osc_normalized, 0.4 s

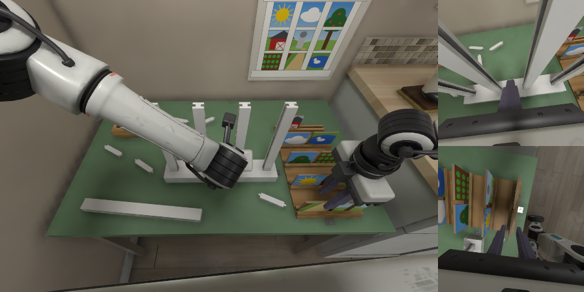R 308 -308 858, 0 0 -100, -100 7 0, 30. L 458 -41 864, 60 -4 -80, -8 -100 0, 0. Base. Head -5 53. Camera 144 -6 1338, 60 -5 -80, -9 -100 0

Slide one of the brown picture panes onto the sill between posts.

[0.000, 0.001, -0.099, 0.000, 0.000, -0.014, 0.53, 0.000, 0.000, 0.000, 0.000, 0.000, 0.000, 0.99, 0.000, 0.000, 0.000, 0.000, 0.000]
